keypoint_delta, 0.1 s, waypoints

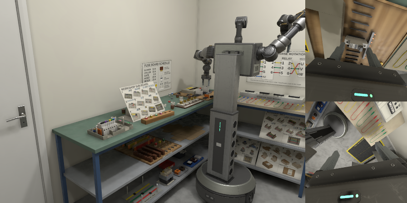R 1179 105 2140, 0 100 0, 94 0 34, 110. L 648 528 2799, 0 100 0, 76 0 -65, 65. Base. Camera 635, 0 25 97, 100 1 0

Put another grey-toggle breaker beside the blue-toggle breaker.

R500500500 L501528499 B500500500
